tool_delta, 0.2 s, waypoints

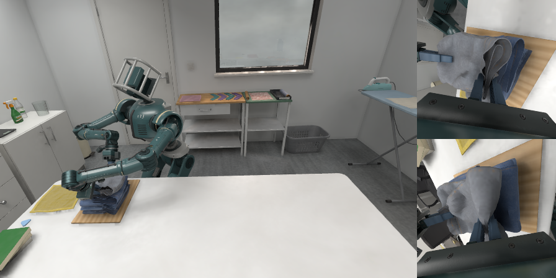R -569 679 934, 1 82 -58, 1 58 82, 9. L -570 677 784, 2 81 59, 1 59 -81, 15. Base. Camera 803, -2 46 89, 100 4 0

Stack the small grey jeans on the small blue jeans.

R499504505500500500498 L500504504500500501495 B500500500
